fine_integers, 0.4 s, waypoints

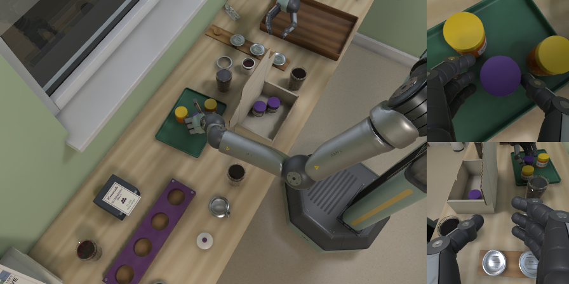R 617 -52 215, -25 83 -50, 96 28 -1, 37, tips 0 -29 145, 23 26 146, 0 26 146, -23 26 146. L 642 381 45, 55 -20 -81, -35 -94 0, 59, tips 0 40 145, 23 -38 146, 0 -37 147, -23 -37 146. Base. Camera 144 828 1288, 28 -30 -91, -74 -68 0
61721,-5151,21502,-13100,-17461,-7495,3727,0,-2857,14495,2303,2640,14634,0,2640,14634,-2303,2640,14634,64155,38065,4499,28437,-5081,9199,5937,0,3967,14481,2303,-3753,14617,0,-3739,14679,-2303,-3740,14637,0,0,0

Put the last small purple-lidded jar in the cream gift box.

61708,-5107,21487,-13103,-17462,-7487,3758,0,-2845,14424,2303,2677,14642,0,2677,14642,-2303,2677,14642,64163,38063,4507,28436,-5081,9201,4815,0,3788,14480,2303,-2936,14622,0,-2918,14627,-2303,-2916,14641,-15,39,1
